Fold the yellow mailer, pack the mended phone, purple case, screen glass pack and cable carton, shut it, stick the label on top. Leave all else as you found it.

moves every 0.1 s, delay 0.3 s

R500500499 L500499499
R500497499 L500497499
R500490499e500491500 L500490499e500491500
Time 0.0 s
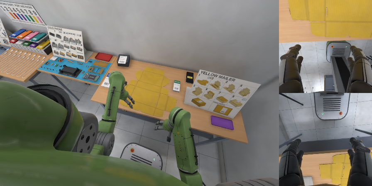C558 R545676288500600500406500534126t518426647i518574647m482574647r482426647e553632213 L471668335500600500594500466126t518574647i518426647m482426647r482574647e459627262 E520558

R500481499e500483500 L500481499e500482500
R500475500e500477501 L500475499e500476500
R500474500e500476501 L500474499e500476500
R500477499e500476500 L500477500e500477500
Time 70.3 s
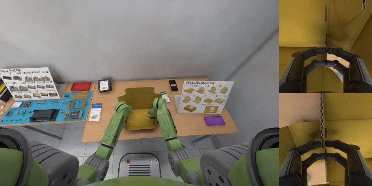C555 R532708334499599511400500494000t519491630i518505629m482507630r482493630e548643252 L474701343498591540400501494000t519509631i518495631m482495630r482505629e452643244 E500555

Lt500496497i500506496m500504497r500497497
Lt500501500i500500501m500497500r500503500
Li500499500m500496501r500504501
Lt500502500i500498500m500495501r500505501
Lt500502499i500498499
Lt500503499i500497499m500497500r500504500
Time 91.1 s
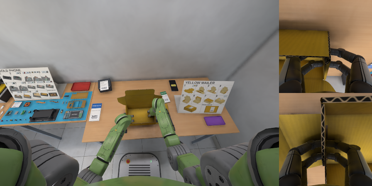C555 R532715339500599512400500493001t519490630i518507630m482509630r482492630e548642257 L474708328497590543400500492010t518512627i518487629m482488628r482512626e447643230 E500555

Rt500487501i500514500m500512500r500488500
Rt500485502i500512501
Rt499487502
Rt499491502
hold
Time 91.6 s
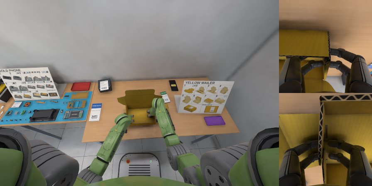C555 R532715339500599512400501493018t519482630i518516630m482517630r482483630e548642257 L474708328497590543400500492009t518512627i518487629m482488628r482512626e447643230 E500555

Rt499498500
Rt500499500 Lr500484492
Rt500501501 Lm500519484
Rt500502501 Lt501493497
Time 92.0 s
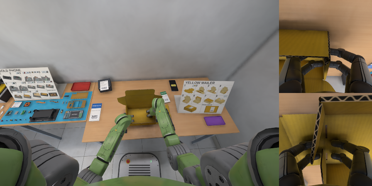C555 R532715339500599512400501493032t518473630i518520630m482521630r482479630e548642257 L474708328497590543400500492009t518512627i518487629m482488628r482512626e447643231 E500555

Rt500503501
Rt500503501
R500498499t500503500
R500488498498500501500t500503500
R500476498
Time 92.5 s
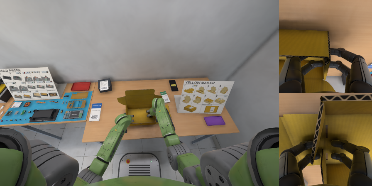C555 R532715339500599512400501493030t518474631i518520630m482521630r482479630e547642257 L474708328497590543400500492009t519512627i518487629m482488628r482512626e447643230 E500555

R499466499498501500500
R499463498497501499500
R496462499
R490466500498499501500t500503499i500498500m500498500r500503500
